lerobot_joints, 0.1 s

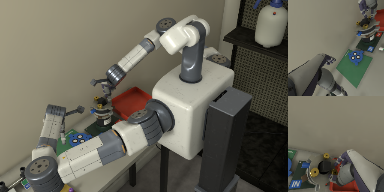R joints 96 21 -113 104 55 -82 116, 557 -64 178, 0 0 -100, 91 -41 0, 18, tips 19 22 125, 15 66 125, 6 44 75, -10 40 66, -22 39 60. L joints 65 70 -75 117 62 -52 28, 519 263 190, 0 0 -100, -91 41 0, 96, tips 15 12 123, 21 -106 124, 4 -106 125, -13 -107 122, -28 -104 102. Torso joints 762. Base. Camera -473 859 1227, 52 -60 -61, -76 -65 -1
{"right_j1.pos": 96.2, "right_j2.pos": 20.5, "right_j3.pos": -112.8, "right_j4.pos": 103.6, "right_j5.pos": 55.3, "right_j6.pos": -82.1, "right_j7.pos": 115.5, "right_grip.pos": 19, "right_thumb_x.pos": 18.8, "right_thumb_y.pos": 21.8, "right_thumb_z.pos": 125.0, "right_index_x.pos": 15.4, "right_index_y.pos": 66.5, "right_index_z.pos": 125.3, "right_middle_x.pos": 6.2, "right_middle_y.pos": 43.6, "right_middle_z.pos": 74.6, "right_ring_x.pos": -10.0, "right_ring_y.pos": 40.1, "right_ring_z.pos": 66.2, "right_little_x.pos": -21.7, "right_little_y.pos": 39.4, "right_little_z.pos": 59.5, "left_j1.pos": 65.3, "left_j2.pos": 69.6, "left_j3.pos": -75.2, "left_j4.pos": 116.8, "left_j5.pos": 62.1, "left_j6.pos": -52.3, "left_j7.pos": 28.2, "left_grip.pos": 100, "left_thumb_x.pos": 15.1, "left_thumb_y.pos": 12.0, "left_thumb_z.pos": 123.1, "left_index_x.pos": 21.1, "left_index_y.pos": -105.7, "left_index_z.pos": 124.2, "left_middle_x.pos": 4.0, "left_middle_y.pos": -106.2, "left_middle_z.pos": 125.3, "left_ring_x.pos": -12.5, "left_ring_y.pos": -106.9, "left_ring_z.pos": 121.6, "left_little_x.pos": -28.1, "left_little_y.pos": -104.4, "left_little_z.pos": 102.2, "t1.pos": 761.6, "forward.pos": 0.0, "left.pos": 0.0, "turn_left.pos": 0.0}

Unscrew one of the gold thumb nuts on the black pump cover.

{"right_j1.pos": 97.1, "right_j2.pos": 21.8, "right_j3.pos": -114.0, "right_j4.pos": 105.4, "right_j5.pos": 55.2, "right_j6.pos": -81.7, "right_j7.pos": 116.3, "right_grip.pos": 16, "right_thumb_x.pos": 15.0, "right_thumb_y.pos": 25.3, "right_thumb_z.pos": 124.4, "right_index_x.pos": 15.5, "right_index_y.pos": 68.1, "right_index_z.pos": 125.1, "right_middle_x.pos": 6.1, "right_middle_y.pos": 43.7, "right_middle_z.pos": 74.7, "right_ring_x.pos": -10.0, "right_ring_y.pos": 40.1, "right_ring_z.pos": 66.2, "right_little_x.pos": -21.4, "right_little_y.pos": 39.5, "right_little_z.pos": 59.5, "left_j1.pos": 65.4, "left_j2.pos": 69.5, "left_j3.pos": -75.2, "left_j4.pos": 116.6, "left_j5.pos": 62.3, "left_j6.pos": -52.5, "left_j7.pos": 28.1, "left_grip.pos": 100, "left_thumb_x.pos": 15.1, "left_thumb_y.pos": 12.0, "left_thumb_z.pos": 123.1, "left_index_x.pos": 21.1, "left_index_y.pos": -105.7, "left_index_z.pos": 124.2, "left_middle_x.pos": 4.0, "left_middle_y.pos": -106.2, "left_middle_z.pos": 125.3, "left_ring_x.pos": -12.5, "left_ring_y.pos": -106.9, "left_ring_z.pos": 121.6, "left_little_x.pos": -28.1, "left_little_y.pos": -104.4, "left_little_z.pos": 102.2, "t1.pos": 760.5, "forward.pos": 0.0, "left.pos": -0.2, "turn_left.pos": 0.0}
